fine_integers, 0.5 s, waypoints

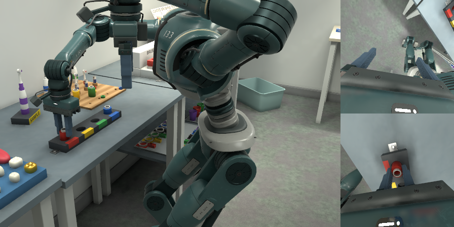R 458 47 851, 0 0 -100, 86 -50 0, 27. L 233 345 1138, 0 0 -100, 0 -100 0, 110. Base. Camera 199 1117 1381, -7 -91 -40, -100 8 1
45817,4733,85108,-27236,-15646,-5,2654,23324,34527,113794,31413,1,5,11000,0,0,0

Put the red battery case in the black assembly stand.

45814,4741,84230,-27235,-15631,-8,2158,23336,34524,113793,31409,-10,-5,11000,56,40,6
